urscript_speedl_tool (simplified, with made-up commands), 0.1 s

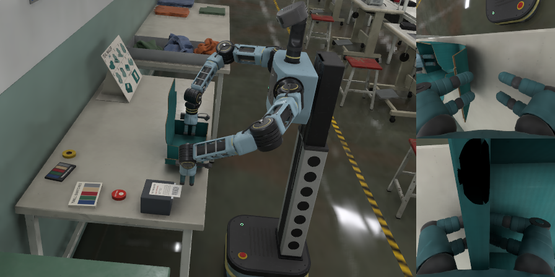R -4 1027 1873, 0 100 3, -7 3 -100, 4, tips 19 -11 106, 19 9 105, -19 9 105, -19 -11 106. L 4 972 1462, 4 76 65, -4 65 -76, 35, tips 19 26 112, 19 -25 112, -19 -25 112, -19 25 112. Base. Camera 1807, 4 48 87, 100 -8 0

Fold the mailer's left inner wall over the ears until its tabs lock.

right: speedl(in_tool([0.000, 0.000, 0.000, 0.00, 0.00, 0.00]), a=5)
right: rq_move(254)
right: set_thumb([0.000, 0.000, 0.000])
right: set_index([0.000, 0.000, 0.000])
right: set_middle([0.000, 0.000, 0.000])
right: set_ring([0.000, 0.000, 0.000])
left: speedl(in_tool([-0.027, -0.108, 0.064, 0.00, 0.00, 0.00]), a=5)
left: rq_move(156)
left: set_thumb([0.000, 0.025, 0.017])
left: set_index([0.000, -0.019, 0.015])
left: set_middle([0.000, -0.020, 0.016])
left: set_ring([0.000, 0.020, 0.016])
set_base([0.000, 0.000, 0.00])
